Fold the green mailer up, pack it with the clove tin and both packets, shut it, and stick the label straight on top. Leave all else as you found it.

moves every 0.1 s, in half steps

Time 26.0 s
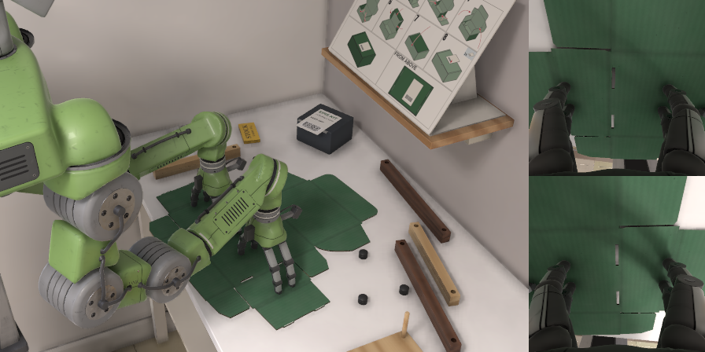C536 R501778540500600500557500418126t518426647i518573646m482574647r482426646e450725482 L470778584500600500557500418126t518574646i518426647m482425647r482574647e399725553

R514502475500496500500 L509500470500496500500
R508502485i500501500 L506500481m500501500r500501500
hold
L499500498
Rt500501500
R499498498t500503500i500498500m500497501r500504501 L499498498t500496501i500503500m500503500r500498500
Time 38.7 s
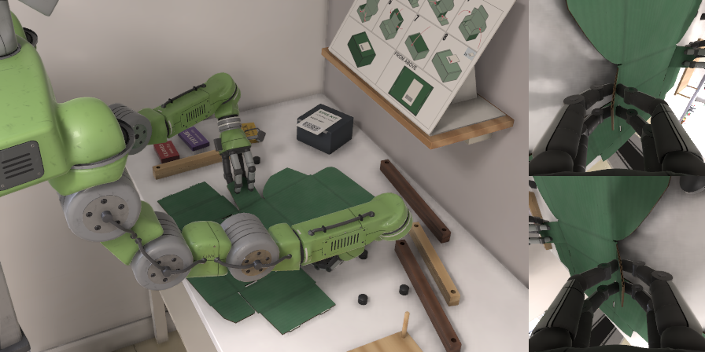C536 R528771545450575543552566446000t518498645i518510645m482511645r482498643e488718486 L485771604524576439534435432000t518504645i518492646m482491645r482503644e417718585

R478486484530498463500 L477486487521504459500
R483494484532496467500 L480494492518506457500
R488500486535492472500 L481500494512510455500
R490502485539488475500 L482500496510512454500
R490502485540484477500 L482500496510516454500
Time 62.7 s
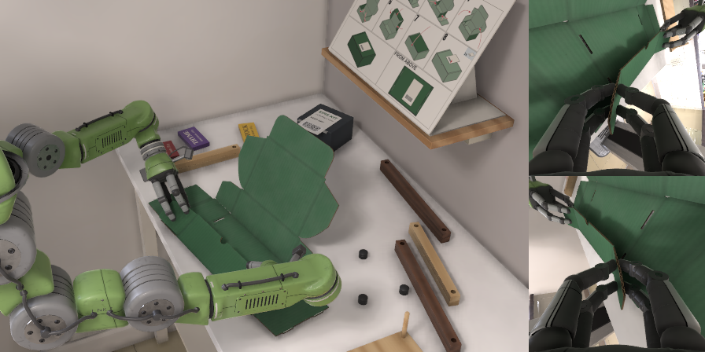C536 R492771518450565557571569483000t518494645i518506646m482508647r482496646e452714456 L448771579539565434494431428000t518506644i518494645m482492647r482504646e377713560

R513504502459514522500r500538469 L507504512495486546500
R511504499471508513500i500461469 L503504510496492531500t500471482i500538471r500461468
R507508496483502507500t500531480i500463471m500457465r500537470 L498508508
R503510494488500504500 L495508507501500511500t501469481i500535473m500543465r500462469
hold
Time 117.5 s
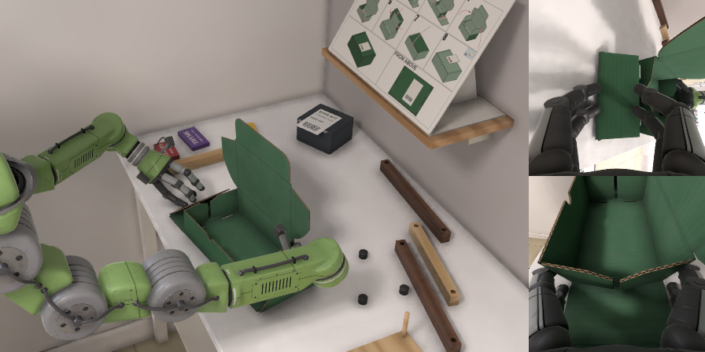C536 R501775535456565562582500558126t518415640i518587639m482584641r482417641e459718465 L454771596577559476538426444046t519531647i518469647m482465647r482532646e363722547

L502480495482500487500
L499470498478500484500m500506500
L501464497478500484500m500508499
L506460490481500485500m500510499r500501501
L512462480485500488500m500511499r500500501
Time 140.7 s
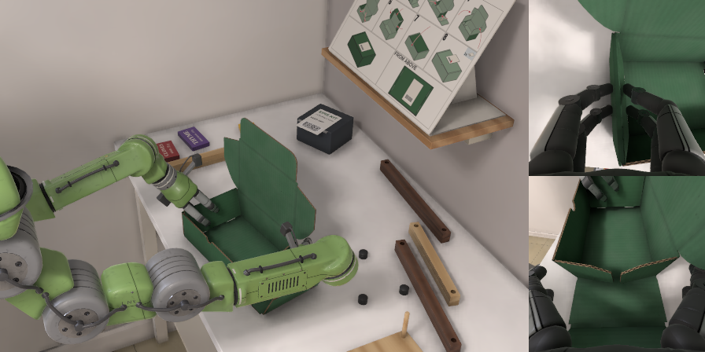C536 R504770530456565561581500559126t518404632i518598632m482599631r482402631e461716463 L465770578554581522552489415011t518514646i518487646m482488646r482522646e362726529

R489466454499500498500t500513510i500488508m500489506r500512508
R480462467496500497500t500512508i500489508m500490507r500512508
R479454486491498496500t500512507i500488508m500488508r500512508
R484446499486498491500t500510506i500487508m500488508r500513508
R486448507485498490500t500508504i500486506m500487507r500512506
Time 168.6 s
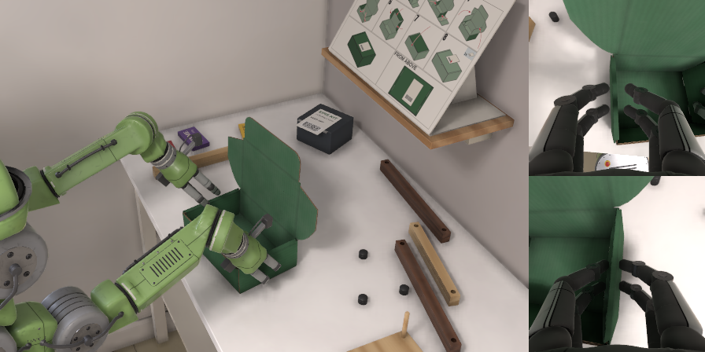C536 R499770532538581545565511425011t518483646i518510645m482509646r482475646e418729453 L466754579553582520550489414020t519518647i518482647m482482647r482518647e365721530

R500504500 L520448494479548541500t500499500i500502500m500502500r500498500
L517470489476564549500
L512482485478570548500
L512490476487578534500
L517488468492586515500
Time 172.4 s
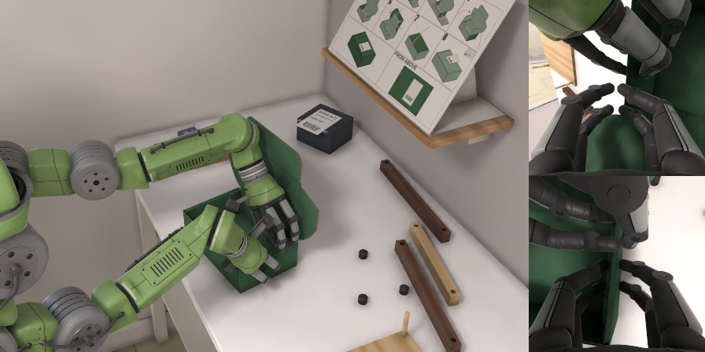C536 R499770532538581545565511425011t519483646i518510645m482509646r482475646e418729453 L510758539540580456454559566003t519508645i518489647m482488647r482511646e412713542

Rt500528484i500464476m500463473r499537482 Lt499509504
Rt500529482i500463473m500461471r499537480 Lt500510503
Rt500528483i500464475m500463473r499534482
Ri500465476m500465474 Lt500510503
Lt500511504
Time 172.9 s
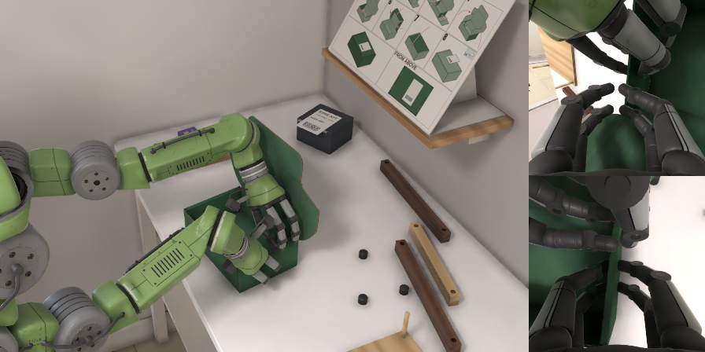C536 R500771532538581545565511425004t519486644i518507644m482505643r482481644e418729453 L510758539540580456454559566005t519509646i518489647m482488647r482512647e412713542

L496512500r500501500
L496522500t499511504
L494534501t499512504
L494544501
L494548501t499516506
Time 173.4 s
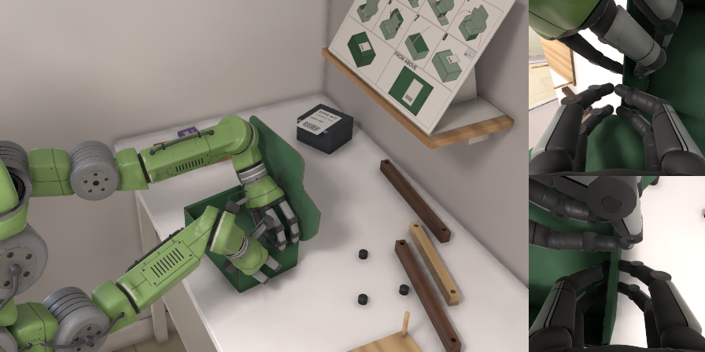C536 R500771532538581545565511425004t519487644i518507644m482505644r482482644e418729453 L510759539541580456455560566000t519502642i518488647m482488647r482505643e412713542

L494544501t499521508r500507503
L495540498t499525510r500510505
Lt499528511r500513506
Lt499531511r500515506
Rt500524486i500470481m500469479r499528486 Lt499533511r500516507
Rt500518491i500477488m499476486r499520492 Lt498535511r500518507
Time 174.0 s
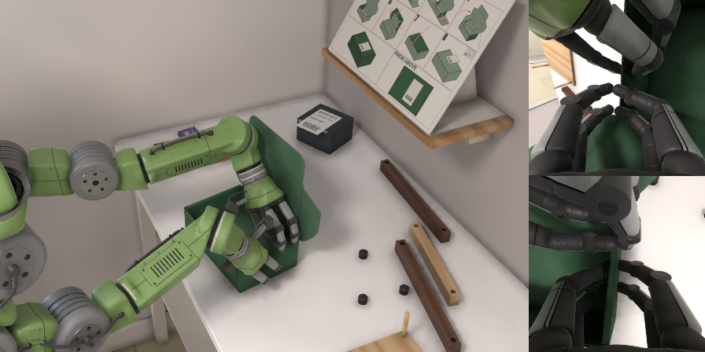C536 R500771532538581545565511425005t519486644i518507644m482505644r482482644e419729453 L510760539541580456455560566000t519502641i518487647m482488647r482504643e412713543

Rt500514493i500482491m499481490r499514494 Lt498537511r500519507
Rt500512495i500486494m499485493r499510497 Lt498538511r500520507
Rt500510496i500488495m499487494r499507497 Lt498538510r500521507
Rt500509496i500490496m499489495r499505498 Lt498539510r500521507
Rt500508496i500492496m499490495r499504498 Lt498539509r500521506
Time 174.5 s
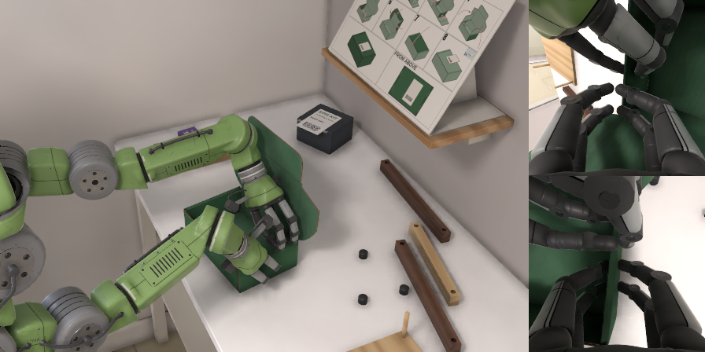C536 R499771532538581545565511425007t519485645i518508645m482506645r482480645e419729454 L510759539541580456455560566002t519505644i518488647m482488647r482508646e412713543

Rt500513494i500484492m499483491r499512496 Lt498539509r500521506
Rt500523487i500471481m500470480r499526487 Lt498539508r500522506
Rt500528482i500464474m500464472r500532482 Lt498539508
Rt500527483i500465475m500465473r500528484 Lt498539508r500521506
Ri500467477m500466475
hold
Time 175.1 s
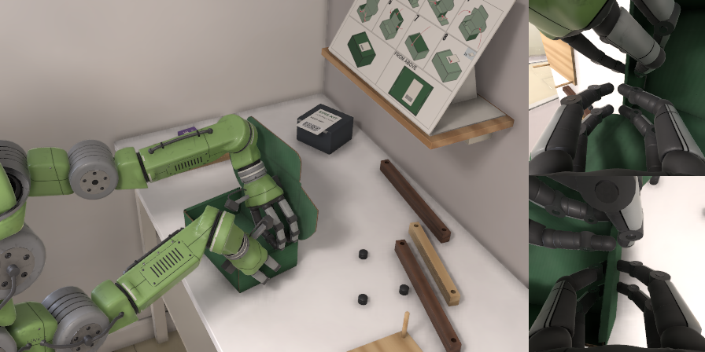C536 R500771532538581544565510425002t519487644i518506643m482504643r482485643e419729454 L510758539541580456454560566005t519508645i518488647m482488647r482511646e412713543

hold
Rt500524486i500470481m500469479r500524488 Lt497538507r500521505
Rt500519490i500478488m500476486r500515493
Rt500515492i500483492m500481490r500509496
Rt500512494i500487494m500485492r500505498
Rt500510495i500489495m500487494r500502499
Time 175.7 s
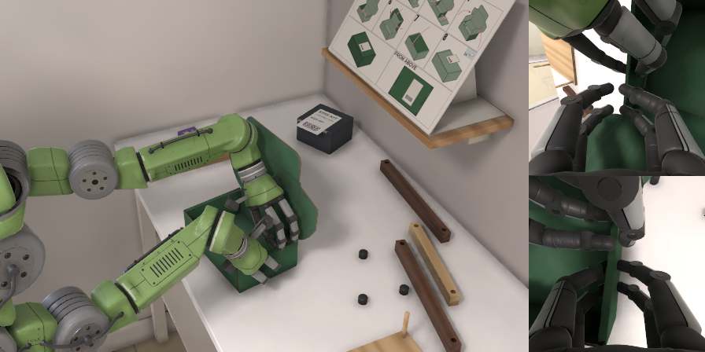C536 R499771532538581544565510425004t519487645i518506644m482505644r482484644e419729454 L510758539541580456454560566006t519510645i518488647m482488647r482512647e412713543

Rt500509496i500491497m500489495r500501500 Lt497536507
Rt500509496i500493497m500491496r500500499 Lt497535507
Rt500509496m500492496r499500500 Lt497534507r500518505
Rt500505497i500498499m500496498r500496501
Rt500503499i500499500m500498499r500493502 Lt498533507r500517505
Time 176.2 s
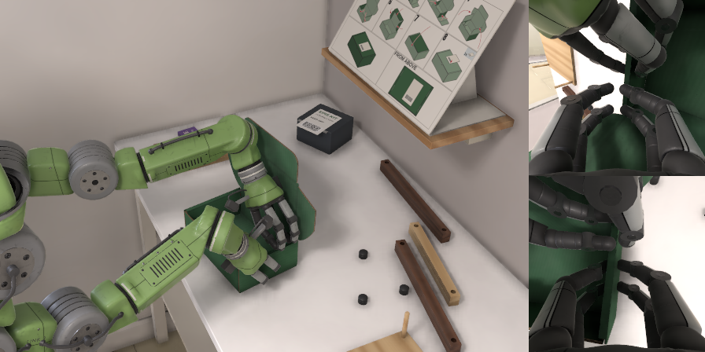C536 R499771532538581545565511425006t518486645i518508645m482506645r482482644e419729454 L510759539541580456454560566007t518511645i518488647m482488647r482513647e412713543

Rt500501499i500501500m499500500r500496500
Rt500499500i500501500m500501500r500497500 Lt498532507
Rt500498500i500501500r500498500 Lr500516505
Rt500497501r500497501 Lt498531508
Rm500499500r500497501
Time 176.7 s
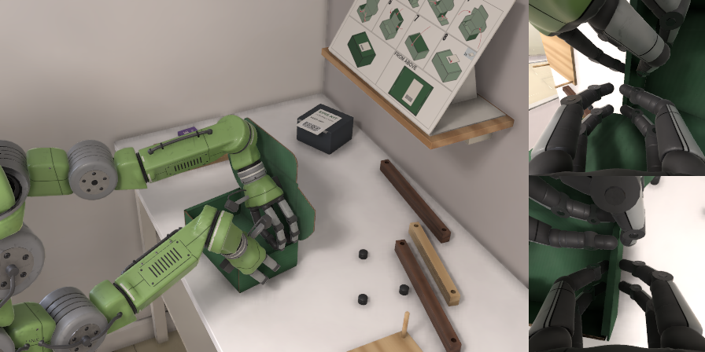C536 R499770532538581545565511425011t518484645i518511646m482509646r482477645e418729453 L510759539542580456455560566007t518510645i518488647m482488647r482513647e412713543

Rt500498501i500501500m500501500r500497501
L496552497t498531507r500516504
Rr500498500 L496556500t498531507r500516504
Ri500499500m500499500r500499500 L496560500t499531507r500516504
Lt499531507r500516504
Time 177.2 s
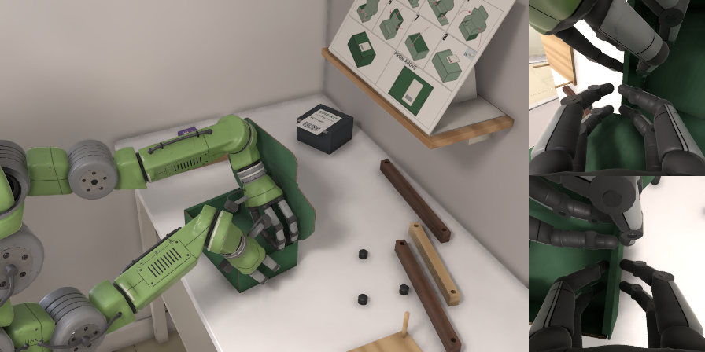C536 R498770532538581545565511425014t518482646i518512646m482511646r482473646e418729453 L509759540542579456455560566004t518508645i518488647m482488647r482511647e412713543

L496558497
hold
Lr500519505
hold
Lt499534508
Lr500520505
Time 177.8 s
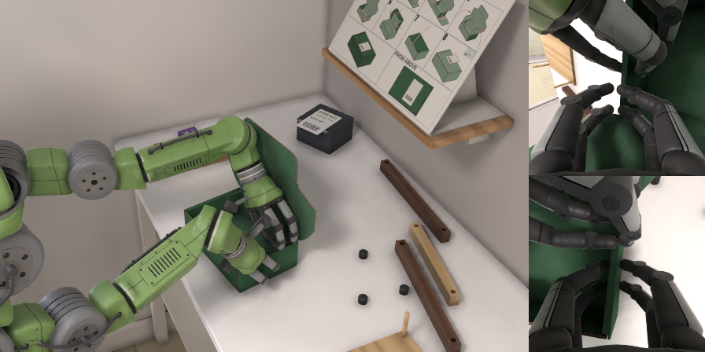C536 R498770532538581545565511425013t518482646i518512646m482510646r482473646e418729453 L509759540542579456455560566003t518507644i518488647m482488647r482509646e412713543

hold
Lt499535509r500521506
Lr500522506
Lt500536509
L496552497r500523506
L496536497t500537509
L495514498r500523506
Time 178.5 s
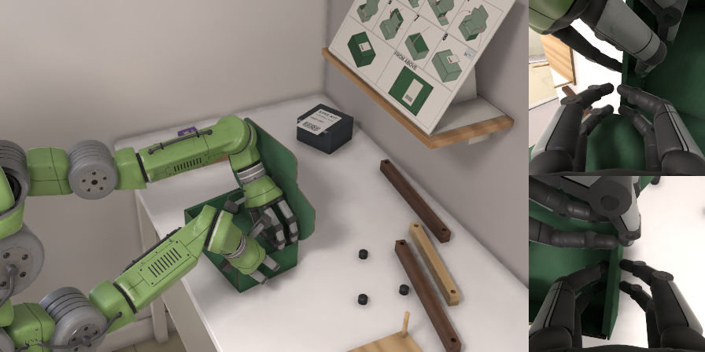C536 R498770532538581545565511425013t518482646i518511646m482510646r482473646e418729453 L509759540541580456455560566005t518508645i518488647m482488647r482511647e412713543

L495498498r500522505
L490486503t500532505r500518503
Rt500499501i500500501m500500501 L466474525t500534502i500494500m500494500r500519501
Rt500503501i500496501m500497501r500504501 L435462548t500529498i500489500m500488500r500507497
Rt500504500m500496500r500504500 L417458562506502506500t500495496i500485500m500485500r500499496
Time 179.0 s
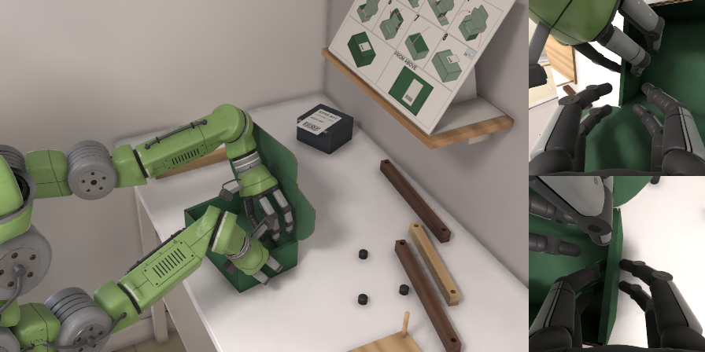C536 R500771532537581545565511425013t518482647i518511647m482510647r482474646e418729453 L504753544540581456453559566048t518547651i518484647m482484647r482535650e407714544

Rt500505500i500494500m500495500r500505500 L409476567510504515500t500492496i500480500m500480500r500503496
Ri500500499r500506500 L411488567517506523500i500483500m500483500r500505498
Rt500501500m500499500 L415496570522506529500t500498499
Rt500500499m500500499r500505500 L419498574527504529500
Rr500505500 L421500581529502525500t500499500
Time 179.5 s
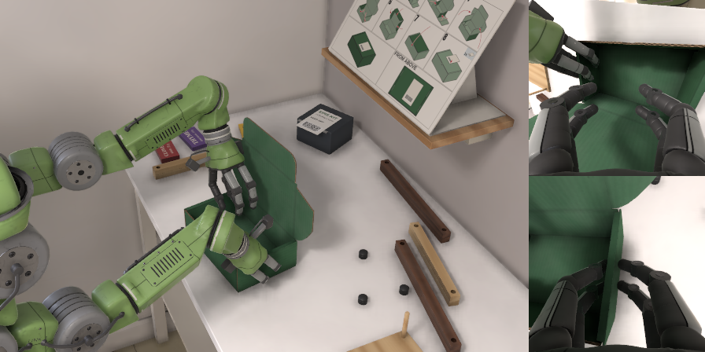C536 R499771532537581545565511425009t518484647i518509647m482507647r482481647e418729453 L482750562523592469447539575059t518538647i518463647m482463647r482538647e401711548

Rr500505500 L422500584531502524500
Rt500502499i500499499m500497499r500502499 L424502583533500523500
Rt500502500m500497499 L449500557523500517500
L476500524511500508500
hold
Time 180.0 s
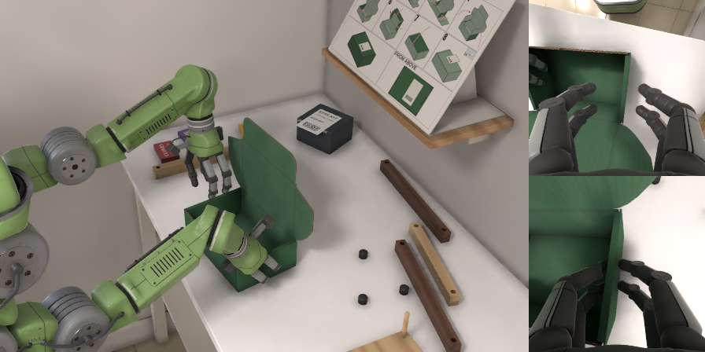C536 R499771532538581545565511425009t518485647i518510646m482507647r482483646e418729453 L467750579508599488443514581060t518538647i518462647m482462647r482538647e397709550

hold
Ri500499500
Rt500501500m500499500r500501500
Rt500499500i500501500m500501500r500499500
Ri500501500
Rt500498500i500502500m500502500r500498500
Rt500497500i500503500m500503500r500497500
Rt500495500i500506500m500505500r500495500
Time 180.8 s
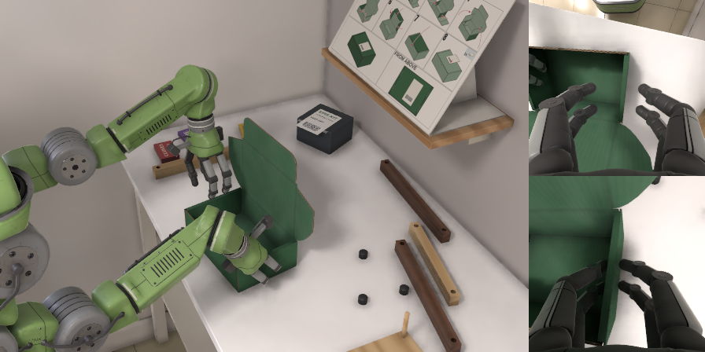C536 R499771532538581545565511425012t518483647i518512646m482509647r482481646e418729453 L467750579508599489443514581060t518538647i518462647m482462647r482538647e397709549

Rt500492500i500511500m500514500r500492500
Rt500495500i500510500r500494500
Ri500508500r500498500
Rr500501500
hold
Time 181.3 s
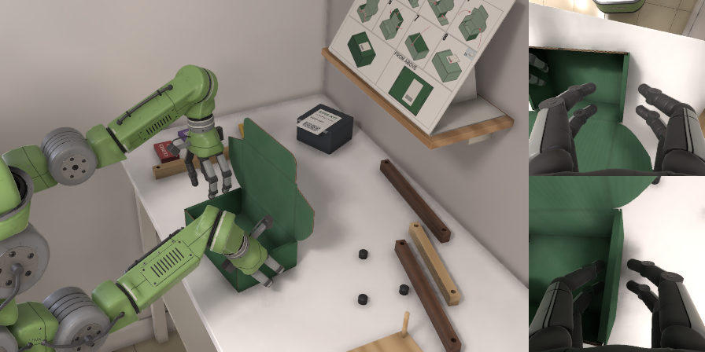C536 R499771532538581545565511425031t518476647i518523646m482523647r482475647e418729453 L467750579508599489443514581060t518538647i518462647m482462647r482538647e397709549

hold
hold
R494472497500502500500
R491442496500504500500
R498418501500504500500
R506416506
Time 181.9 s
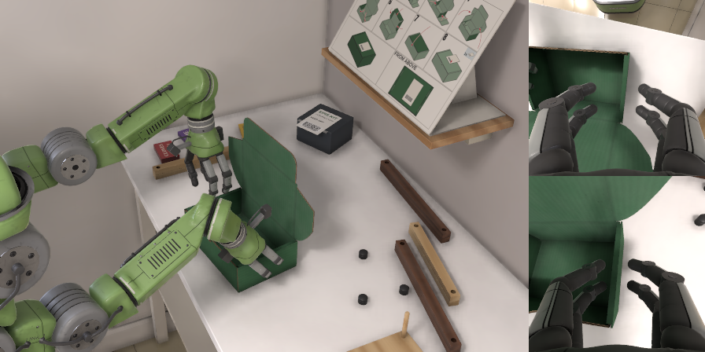C536 R499761532538581544564511424031t518476647i518524646m482523647r482476646e418726453 L467750579508599489443514581060t518538647i518462647m482462647r482538647e397709549

R507442505
R503478501
hold
hold
hold
hold
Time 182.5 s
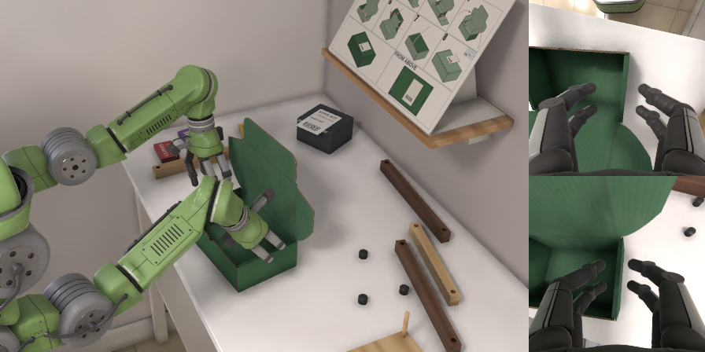C536 R500754532538581544563511424031t518476647i518524646m482523647r482476646e420723455 L467750579508599489443514581060t518538647i518462647m482462647r482538647e397709549

hold
R496500500
hold
R497498499
L497498499
hold
R497494499 L497494499
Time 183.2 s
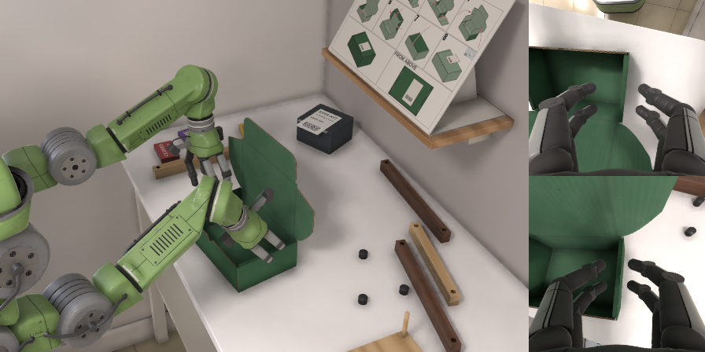C536 R500754533538581544563511424031t518476647i518524646m482523647r482476646e420723455 L467750579508599489443514581060t518538647i518462647m482462647r482538647e397709549

R497480499 L497480499e506496503
R497480499 L497480499
hold
hold
L499498498
hold
hold
R499498498
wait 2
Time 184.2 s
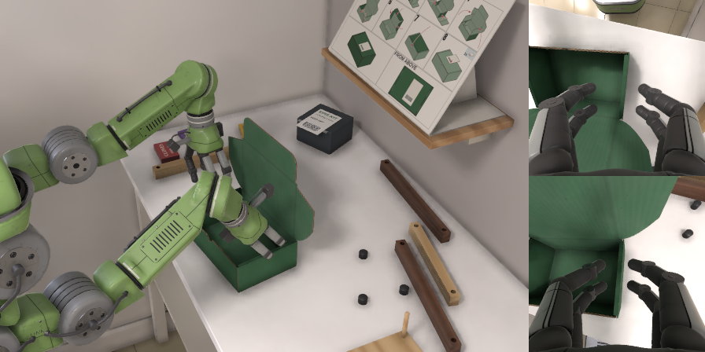C536 R500751533538581544563511424031t518476647i518524646m482523647r482476646e420722455 L467748579508599489443514581060t518538647i518462647m482462647r482538647e398709550

hold
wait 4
R513496464504478495500i500499500r500501500e503520485 L464506526501478502500t500504500i500496500m500496500r500503500e475498504
R526492430506456490500 L428516552502456504500t500506500i500494500m500494500r500505500
R536490411510448488500 L409520564501446506500r500505500
R536488411510448488500 L412518565501444506500
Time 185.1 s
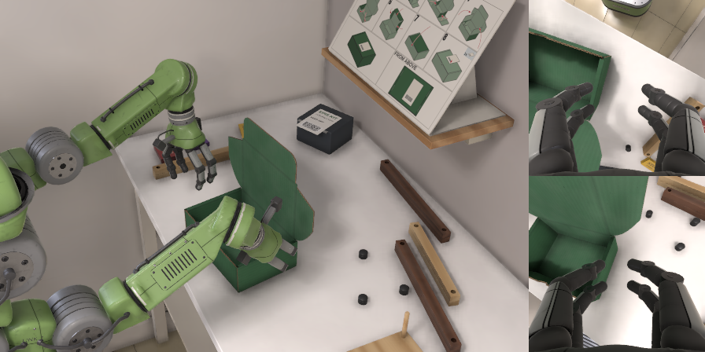C536 R505750519529577558583510445030t518476647i518523646m482523647r482477646e421725450 L454751590508599492421511561070t518543647i518457647m482457647r482542647e390710551

R523492415510448488500 L415520566501444506500
R503494424508448489500 L415522566501446506500
R473494428508448489500 L415520566501446506500
R451492429508448489500 L413520566504446507500
R442490429508446489500 L412520565504446507500e468516517
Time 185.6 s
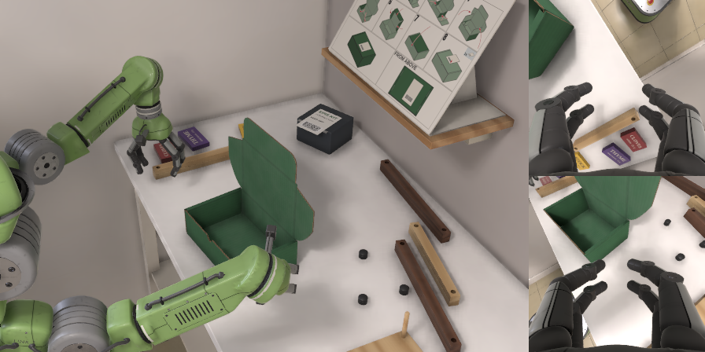C536 R500748500506570572599503489030t518476647i518523646m482523647r482477646e423725443 L432757607506600497401506516071t518544647i518457647m482456647r482543647e378713554

R447490433508448489500 L412520565501444506500e469514519
R469496458505466493500 L414520564501444506500e473510521
R487500484 L417520565504446507500
L415522566504446507500
R498498501 L420518563503450505500
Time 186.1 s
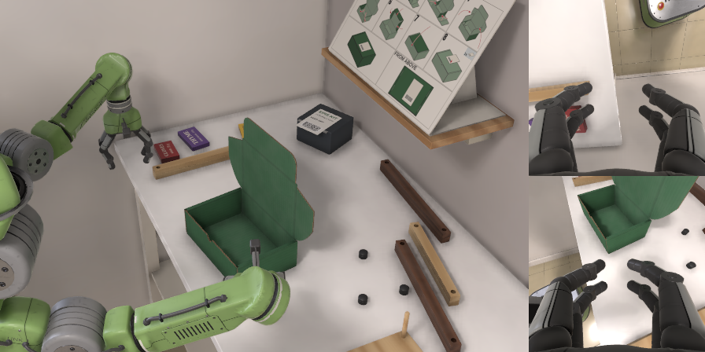C536 R495747493495567574600498509030t518476647i518523646m482523647r482477646e423722441 L409762625501600500406501467071t518544647i518457647m482456647r482543647e370715559

L447512537502468504500
L480502513501488502500
hold
hold
hold
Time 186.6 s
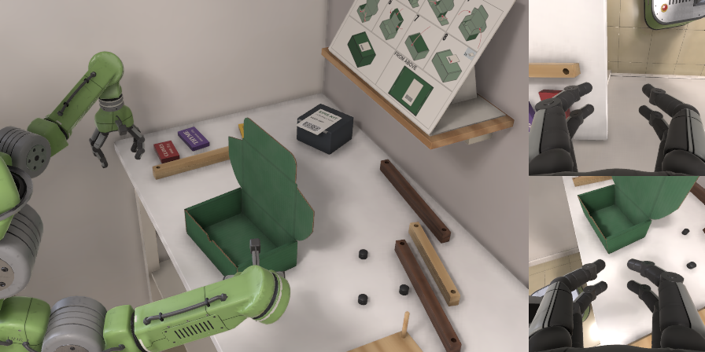C536 R495747493495567574600498509030t518476647i518523646m482523647r482477646e423722441 L405763628500600500409500458071t518544647i518457647m482456647r482543647e368715562

hold
B503501500
B512505499
B525509497
B537514495
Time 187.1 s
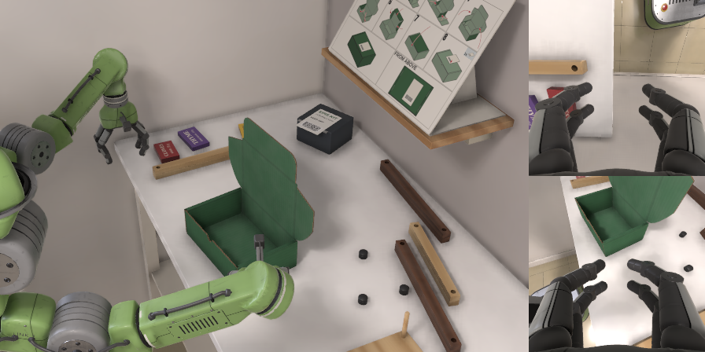C536 R498746496495567574600498508030t518476647i518523646m482523647r482477646e426722445 L409762632501600501409501458071t518544647i518457647m482456647r482543647e372715566

B545517494
B549519494
B549518494
B544517495
L494492492 B536514496
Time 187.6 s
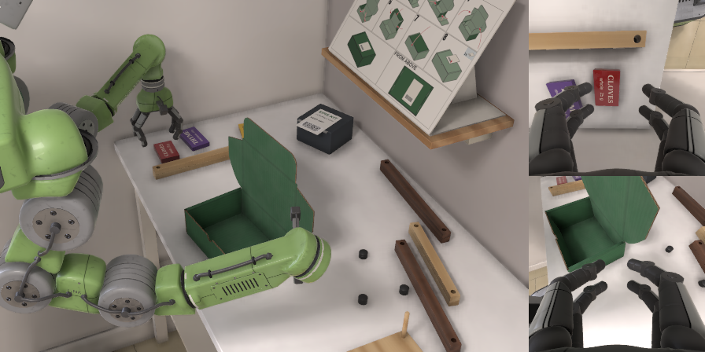C536 R514747517496568574600499506030t518476647i518523646m482523647r482477646e440722465 L428764654500600499408500460071t518544647i518457647m482456647r482543647e388715587

B524509497
B511504498
hold
hold
hold
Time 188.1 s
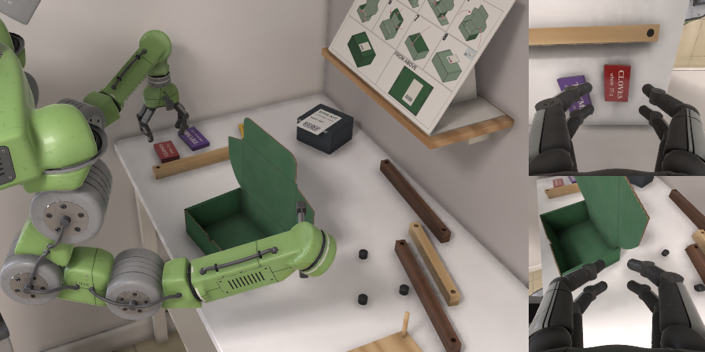C536 R516747519497567574600498506030t518476647i518523646m482523647r482477646e443722470 L431763657500600500408500461071t518544647i518457647m482456647r482543647e392715592

hold
hold
hold
hold
hold
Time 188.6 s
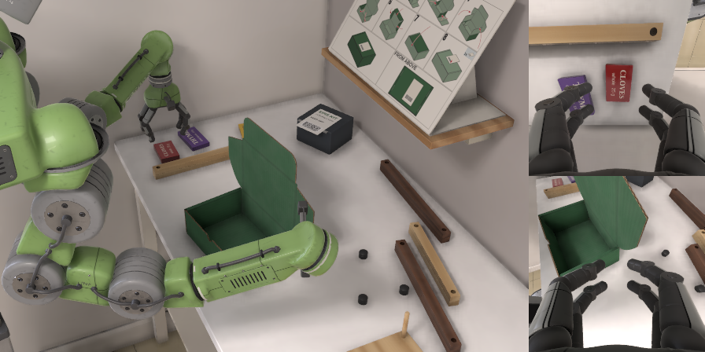C536 R517747520497567574600498506030t518476647i518523646m482523647r482477646e444722470 L432763657500600500408500461071t518544647i518457647m482456647r482543647e393715592

hold
hold
L499506498
L499514498
hold
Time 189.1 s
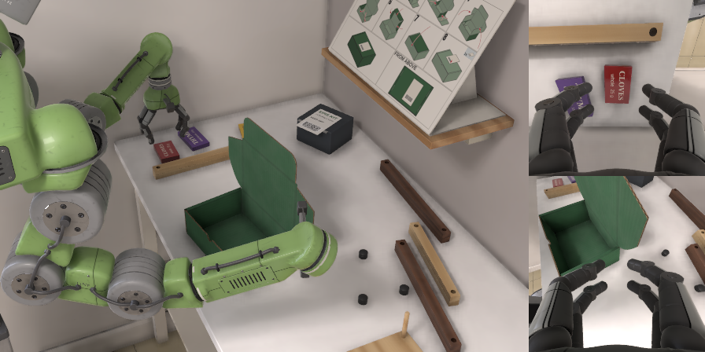C536 R517747520497567574600498506030t518476647i518523646m482523647r482477646e444722470 L431765657500600500408500461071t518544647i518457647m482456647r482543647e393716592

L496502497
hold
hold
hold
hold
L500534496t500499500i500502500m500502500r500498500
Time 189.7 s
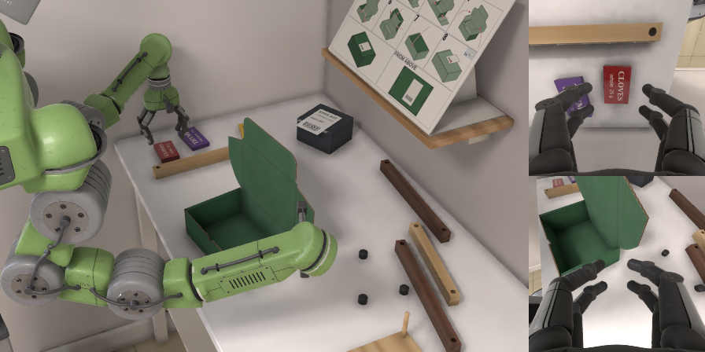C536 R517747520497567574600498506030t518476647i518523646m482523647r482477646e444722470 L431765657500600500408500461071t518544647i518457647m482456647r482543647e392716591

L499566494t500491499i500512499m500513499r500487499
L497568495t500498500i500502500m500502500r500498500
L499544498t500492499i500511499m500511499r500489499
L499522498t500501500i500497500m500497500r500503500
Lt500501500r500503500
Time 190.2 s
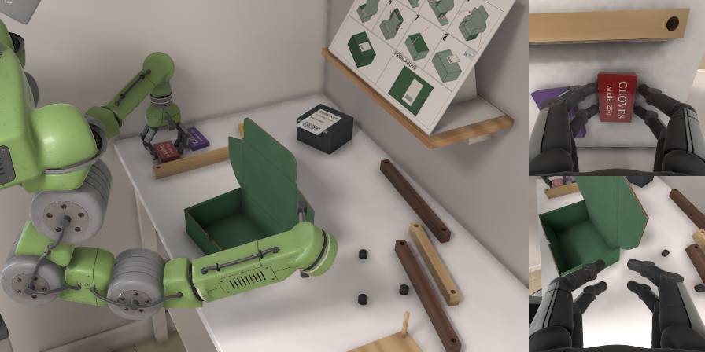C536 R517747520497567574600498506030t518476647i518523646m482523647r482477646e444722470 L431778656500600500408500461055t518537646i518465646m482465646r482534646e392723590

hold
hold
Lt500497500i500503500m500503500r500497500
Lt500495500i500505500m500505500r500495500
Lt500495500
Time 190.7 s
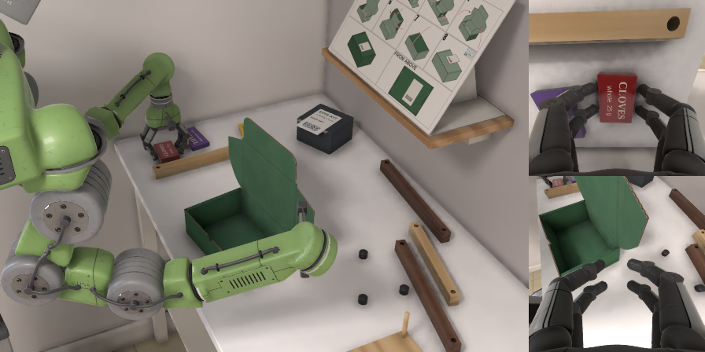C536 R517747520497567574600498506030t518476647i518523646m482523647r482477646e444722470 L431778656500600500408500461056t518536647i518464646m482464646r482536647e392723590

Lt500495500i500505500m500505500r500495500
Lt500495500i500505500m500505500r500495500
Lt500495500i500505500m500505500r500495500
Lt500499500i500501500m500501500r500499500
Lt500496499i500506499m500506499r500494499
Lt500493498i500511498m500511498r500489498
hold
Lr500490498
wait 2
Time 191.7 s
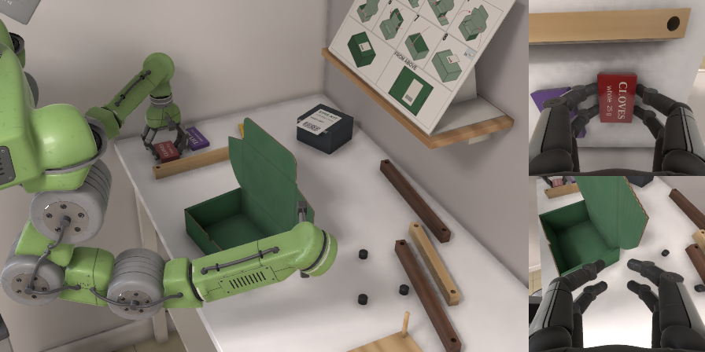C536 R517747520497567574600498506030t518476647i518523646m482523647r482477646e444722470 L431778656500600500408500461048t518532646i518468647m482468647r482532647e392723590

L499462498
L497426495500502500500
L493404479502506499500
L487408459500510500500
L483418434500516500500
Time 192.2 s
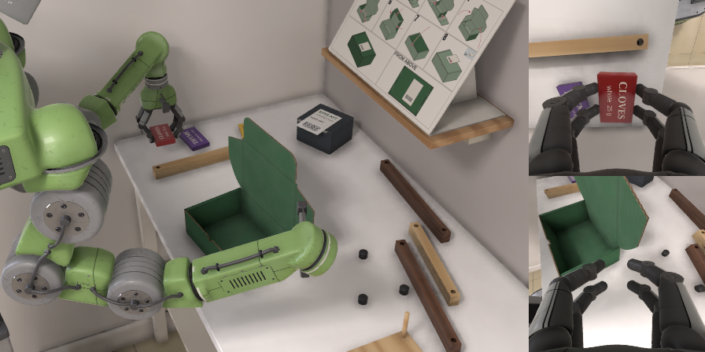C536 R517747520497567574600498506030t518476647i518523646m482523647r482477646e444722470 L430759651501600501406501465048t518532646i518468647m482468647r482532647e390716587

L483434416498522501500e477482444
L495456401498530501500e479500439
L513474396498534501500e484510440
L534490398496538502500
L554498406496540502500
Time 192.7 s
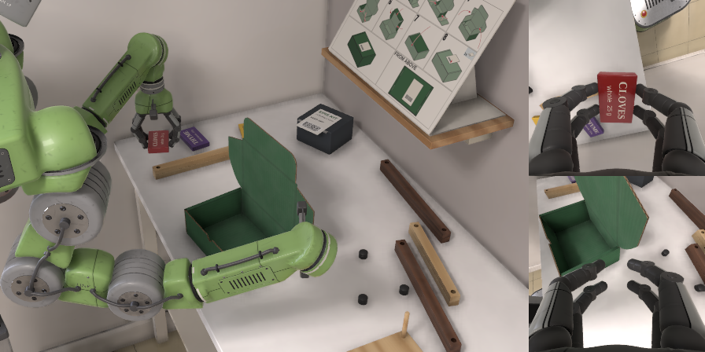C536 R517747519497567574600498506030t518476647i518523646m482523647r482477646e444723470 L433751626500600501400500494048t518532646i518468647m482468647r482532647e386716572

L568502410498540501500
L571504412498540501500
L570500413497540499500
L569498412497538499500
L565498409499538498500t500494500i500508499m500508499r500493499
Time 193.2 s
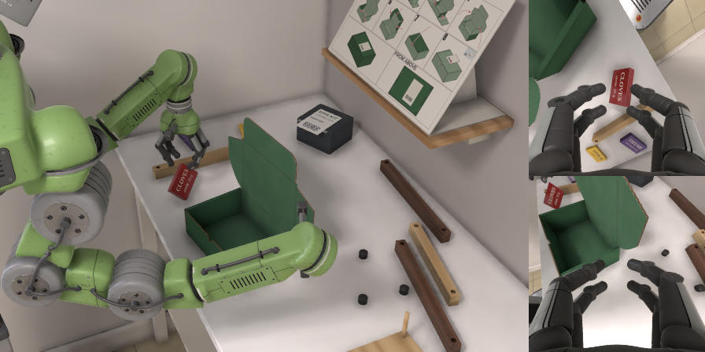C536 R517747519497567574600498506030t518476647i518523646m482523647r482477646e444722470 L451751604500600501404500528033t518526645i518477645m482477645r482523645e390717566

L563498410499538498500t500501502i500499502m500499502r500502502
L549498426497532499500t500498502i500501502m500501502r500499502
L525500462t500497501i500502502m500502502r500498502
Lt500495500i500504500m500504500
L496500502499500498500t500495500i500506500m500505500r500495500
